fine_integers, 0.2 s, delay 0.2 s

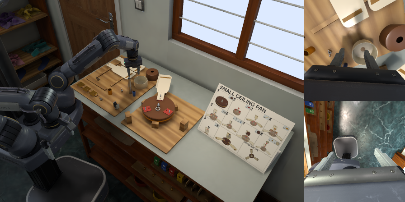R 395 -206 400, 0 0 -100, 0 -100 0, 110. L 281 615 107, -1 2 -100, 76 65 0, 54. Base. Camera 948 -627 1201, -29 66 -69, 92 39 -1
39493,-20634,39967,-31412,24,27,11000,28069,61474,10652,-13077,-28333,-160,5370,0,0,0

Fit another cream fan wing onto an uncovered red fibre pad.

39489,-20613,39977,-31409,22,9,11000,18086,66238,9352,-9095,-29901,-9,5370,-13,-3,0
